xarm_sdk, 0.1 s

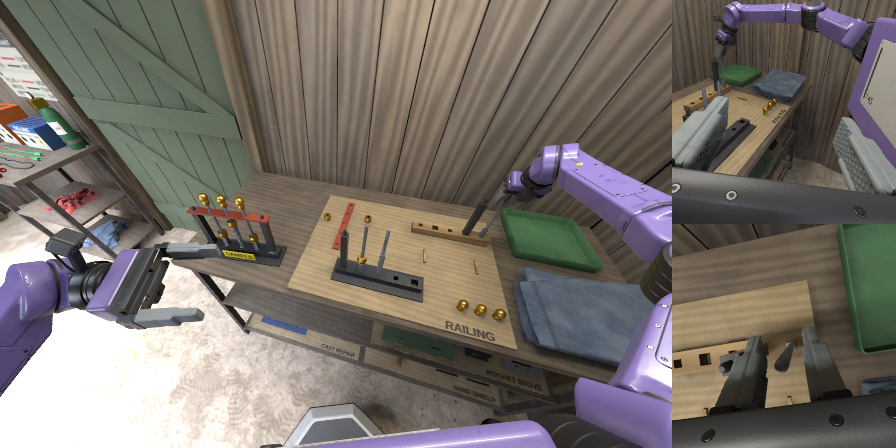R 642 -604 219, 42 -16 -89, -36 -93 0, 33. L 326 183 375, 1 -100 -7, -100 -1 -8, 94. Base. Head -5 46. Camera 131 -8 683, 69 -6 -72, -9 -100 0
right.set_servo_cartesian([641.6, -603.6, 219.1, 179.7, -26.6, -20.8])
right.set_gripper_position(302)
left.set_servo_cartesian([326.1, 182.6, 375.0, -130.1, -83.9, -139.4])
left.set_gripper_position(850)
base.move(0.0, 0.0, 0.0)
head.move(-4.9, 45.9)

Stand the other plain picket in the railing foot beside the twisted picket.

right.set_servo_cartesian([641.8, -602.7, 219.6, 179.7, -26.6, -20.8])
right.set_gripper_position(3)
left.set_servo_cartesian([325.8, 183.1, 375.0, -129.8, -83.9, -139.7])
